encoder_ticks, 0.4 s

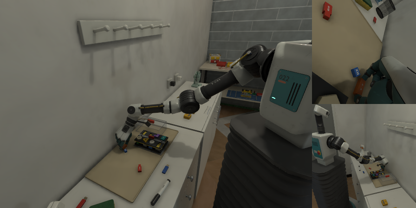R joints 37 29 43 56 -59 -83, 559 -458 843, 19 -18 -97, 69 72 0, 19, tips 15 23 124, 16 71 125, 6 44 72, -10 40 63, -21 40 57. Torso joints 456. Base. Camera 558 311 1487, -23 -86 -45, -96 27 -3
2464,2375,2535,2684,1376,1103,19,15,23,124,16,71,125,6,44,72,-10,40,63,-21,40,57,456,0,0,2048

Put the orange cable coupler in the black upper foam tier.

2309,2389,2821,2662,1332,1273,4,16,37,121,16,58,122,6,44,66,-10,40,58,-21,41,54,456,0,0,2048
